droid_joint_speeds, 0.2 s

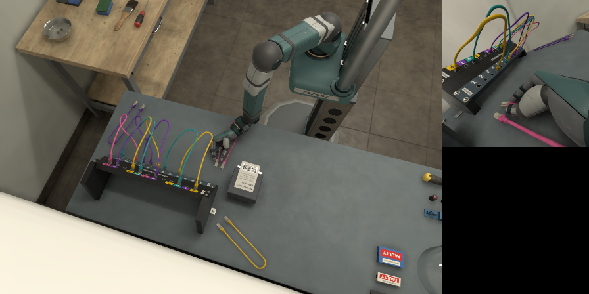R joints -57 65 112 -71 77, 354 527 850, -10 93 -35, 99 11 0, 2, tips 16 33 125, 16 58 127, 7 44 74. Torso joints 672. Base. Camera 143 935 2090, 16 -35 -93, -95 -30 -5

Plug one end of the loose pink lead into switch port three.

[0.00, 0.00, 0.00, 0.00, 0.00, 1.00, 0.006, 0.064, -0.019, 0.009, -0.063, -0.021, 0.000, 0.000, -0.007, 0.000, 0.000, 0.000, 0.00]
